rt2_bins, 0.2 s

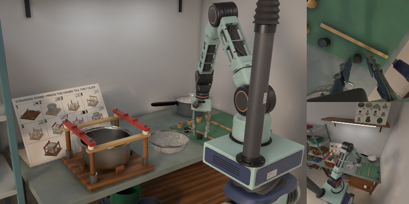R 432 -141 896, 0 0 -100, -75 -66 0, 42. Base. Camera -652 916 1551, 77 -55 -32, -58 -82 1

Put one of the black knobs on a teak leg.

0 128 128 125 128 128 128 177 128 128 128
